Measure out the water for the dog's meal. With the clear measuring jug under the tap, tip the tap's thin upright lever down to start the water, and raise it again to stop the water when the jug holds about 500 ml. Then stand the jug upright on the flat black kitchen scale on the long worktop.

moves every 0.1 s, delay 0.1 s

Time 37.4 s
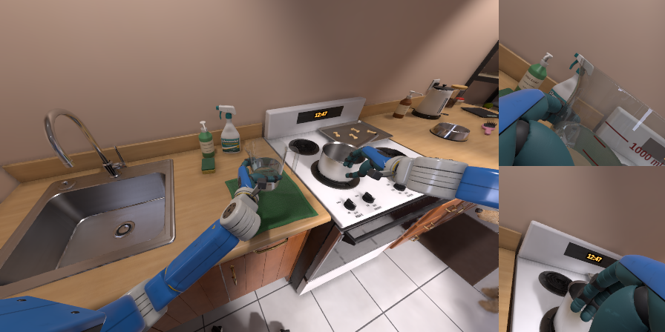C539 R581587353476588541522464591025t515527624i521567625m504567625e628531248 L513588356573518566567500426096t514514621i519395622m503399626e430626269

B485453414
B486454416
B486455416
B486455418
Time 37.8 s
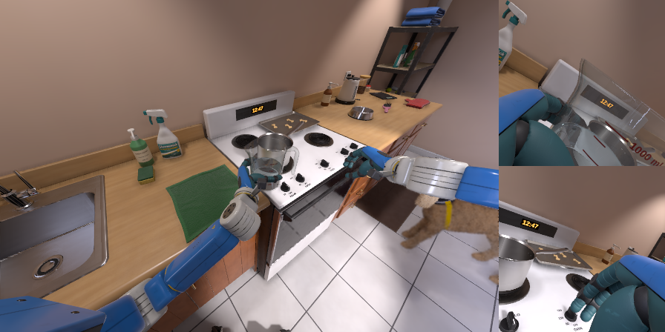C539 R581588353476588541522464591025t515527624i521567625m504567625e628531248 L513588356573518566567500426096t514514621i519395622m503399626e430626269

B486456419
B487457421
B487458423
B488460427
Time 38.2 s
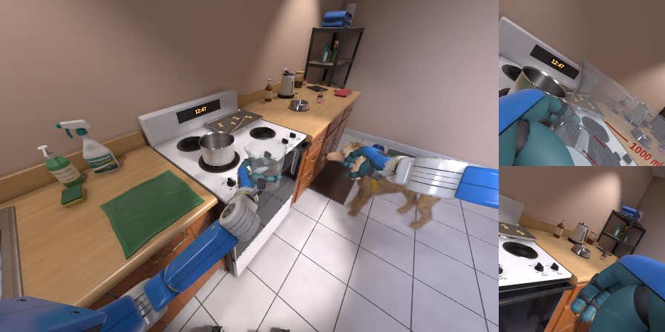C539 R581587353476588541522464591025t515527624i521567625m504567625e628531248 L512588356573518567568500426096t514514621i519395622m503399626e430626270

B489463431
B490465435
Lt501490502 B490466438
B491469444
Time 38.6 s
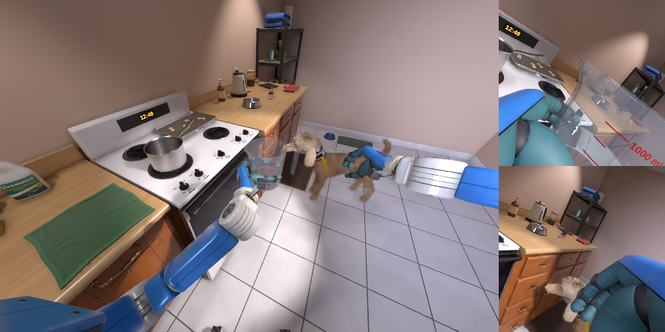C539 R580587353476588541522464591025t515527624i521567625m504567625e631531244 L512588356573518567568500426096t514514621i519395622m503399626e433626271

B492472449
B493474453
B494477459
B495481465
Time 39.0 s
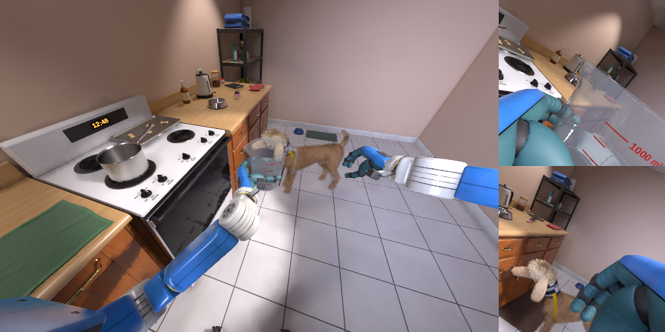C539 R580587353476588541522464591025t515527624i521567625m504567625e629531247 L512588356573518567568500426096t513514621i519395622m503399626e431626271

B496485472
B497488477
B498491484
B498494490
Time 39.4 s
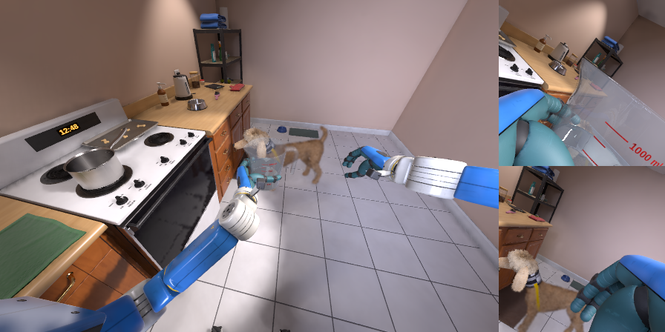C539 R580587353476588541522464591025t515527624i521567625m504567625e630531246 L512588356573518567568501426096t513514621i519395622m503399626e432626271

hold
hold
hold
hold
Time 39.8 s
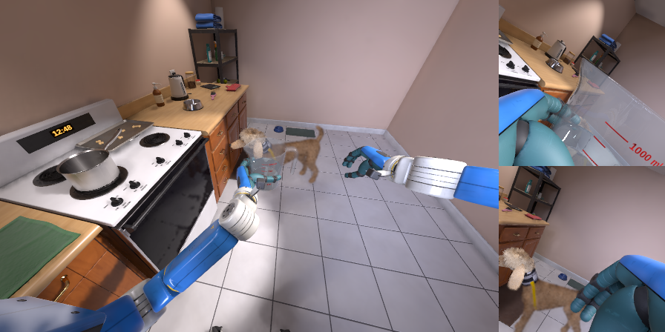C539 R580587353476588541522464591025t515527624i521567625m504567625e631531244 L512588356573518567567500426096t513514621i519395622m503399626e433626271

hold
hold
hold
B501500500
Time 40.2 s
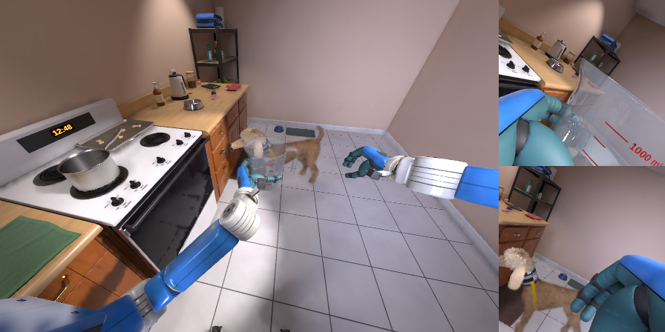C539 R581587353476588541522464591025t515527624i521567625m504567625e632531244 L513588356573517566567500426096t513514621i519395622m503399626e434626271

B503499499
B506497498
B510496497
B513495497
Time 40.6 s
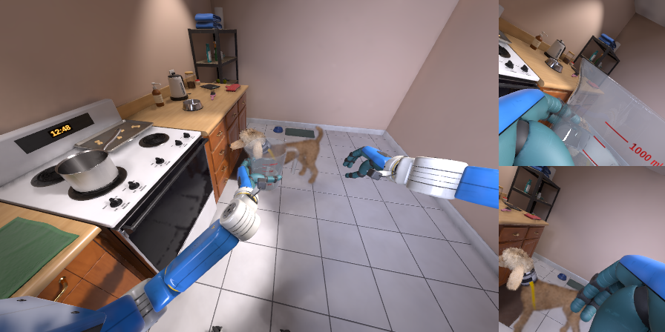C539 R581587353477588541522464590025t515527624i521567625m504567625e632531244 L513588356573517566567500426096t513514621i519395622m503399626e435626271

B516493496
B519492495
B523491494
B525490493
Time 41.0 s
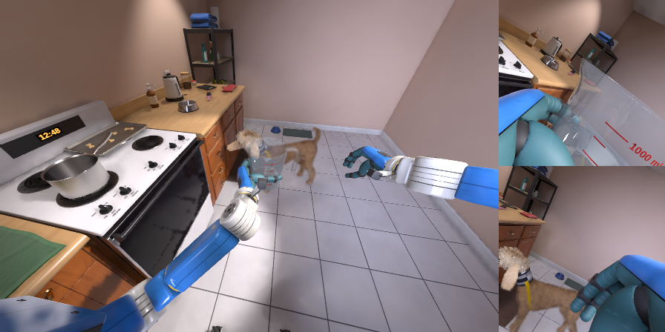C539 R581587353476588541522464591025t515527624i521567625m504567625e632531244 L513588356573517566567500426096t513514621i519395622m503399626e434626270

B528488492
B531487491
B534486491
B537484490
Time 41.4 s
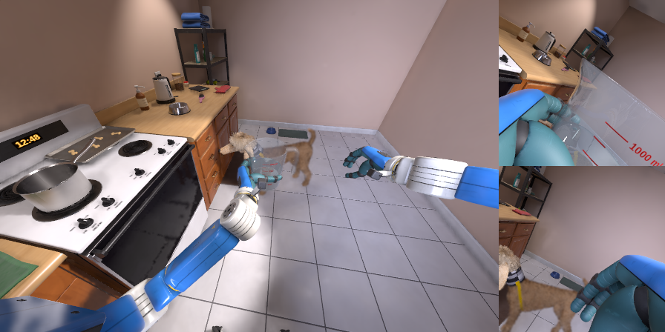C539 R581587353477588541522464591025t515527624i521567625m504567625e631531243 L513588356573517566567500426096t513514621i519395622m503399626e434626270

B539483489
B542482489
B545481488
B547480487
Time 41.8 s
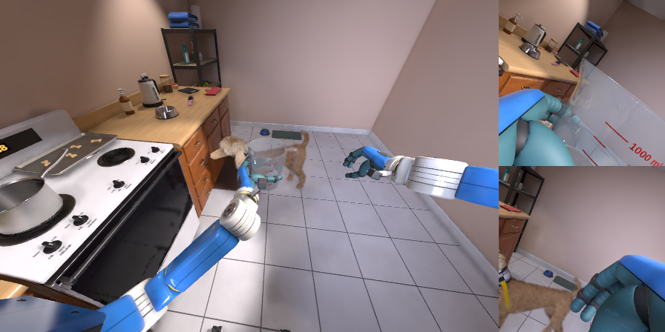C539 R581587353477588541522464591025t515527624i521567625m504567625e631531243 L513588356573517566567500426096t513514621i519395622m503399626e434626269

B549480486
B552479486
B554477486
B556476485
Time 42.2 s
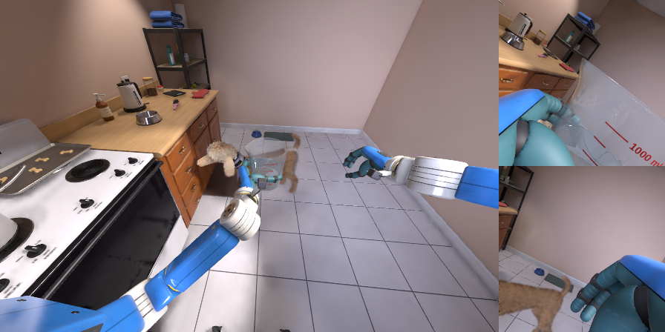C539 R581587353476588541522464591025t515527624i521567625m504567625e631531242 L513588356573517566567500426096t513514621i519395622m503399626e433626268

B557475484
B559475483
B561474483
B562474483
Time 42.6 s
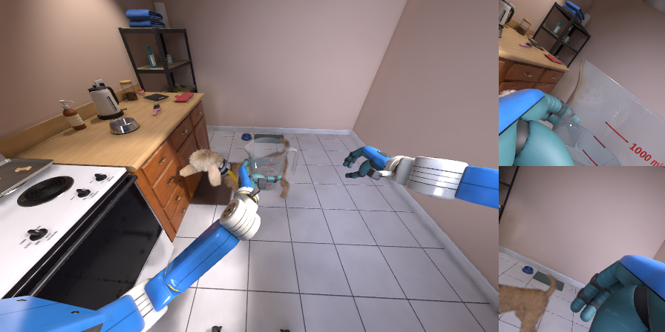C539 R581587353476588541522464591025t515527624i521567625m504567625e630531242 L513588356573517566567500426096t513514621i519395622m503399626e433626268

B565472483
B566472482
B567471482
B567471482
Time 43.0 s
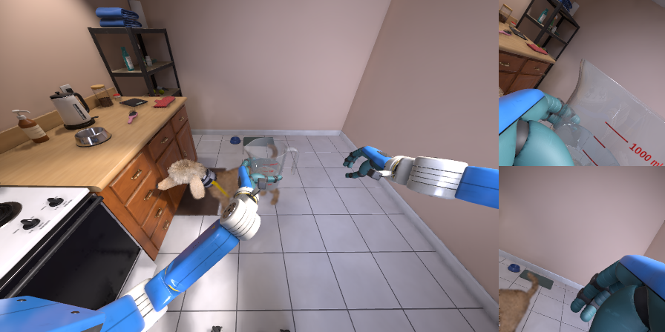C539 R581587353477588541522464591025t515527624i521567625m504567625e632531244 L513588356573517566567500426096t513514621i519395622m503399626e435626272

B567471481
B570470480
B570470481
B570470481
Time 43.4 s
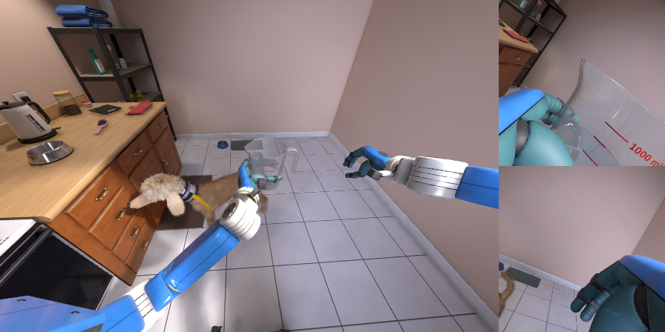C539 R581587353477588541522464591025t515527624i521567625m504567625e630531241 L513588356573517566567500426096t513514621i519395622m503399626e433626267

B571470481
B570470481
B572469480
B570470481
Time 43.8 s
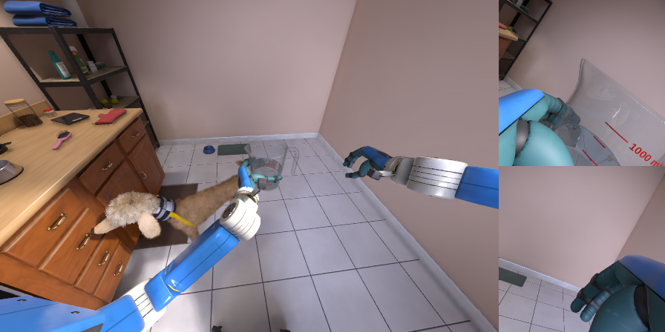C539 R581587353477588541522464591025t515527624i521567625m504567625e630531241 L513588356573517566567500426096t513514621i519395622m503399626e433626267

B570470481
B569470481
R498497497 B569470481
B568471481
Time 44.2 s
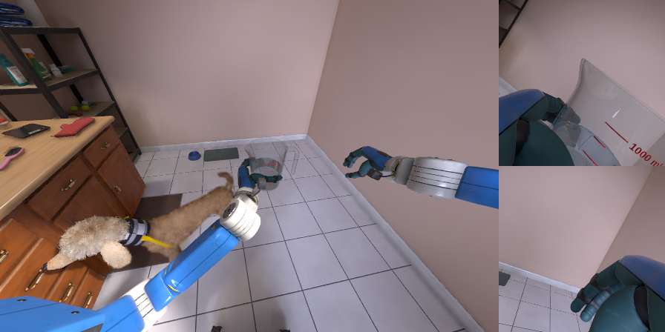C539 R581587353476588541522464591025t515527624i521567625m504567625e630531241 L513588356573518566567500426096t513514621i519395622m503399626e433626267

B567471481
B566472482
B566472483
B566472482
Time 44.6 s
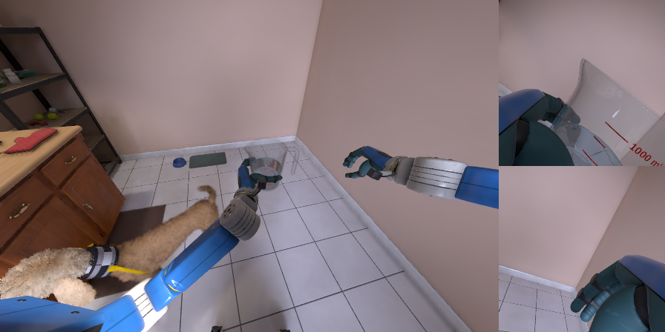C539 R581587353476588541522464591025t515527624i521567625m504567625e630531241 L513588356573518566567500426096t513514621i519395622m503399626e432626267

B563473482
B562474483
B560474484
B559475484
